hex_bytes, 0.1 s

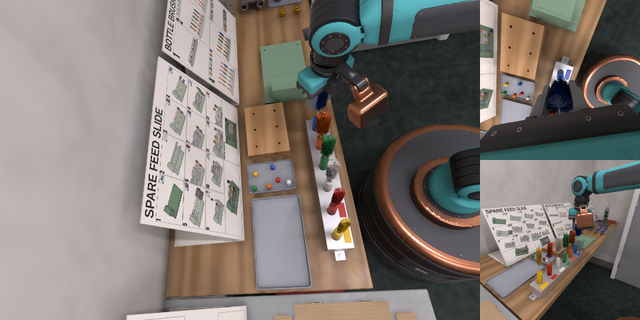R 91 566 424, -4 100 7, 85 0 53, 35. Camera 731, -16 89 44, 98 18 0

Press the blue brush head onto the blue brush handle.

7FC7FD820800800800FF5
